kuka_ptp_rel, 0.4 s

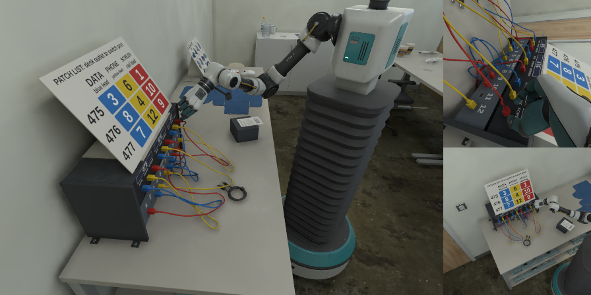R joints 20 29 98 22 -61 -50, 581 -440 201, 44 -56 -70, 79 62 0, 13, tips 15 27 124, 15 66 125, 6 43 75, -10 40 66, -21 39 59. Torso joints 448. Base. Camera 1116 294 683, -59 -56 -58, -69 72 0

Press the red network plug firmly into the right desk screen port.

PTP_REL {A1 -0.84, A2 -0.81, A3 -1.42, A4 -0.56, A5 2.11, A6 -0.58}
GRIP(9.7)
SET_thumb({thumb_x 0.9, thumb_y 3.0, thumb_z 0.0})
SET_index({index_x 0.3, index_y -3.6, index_z -0.1})
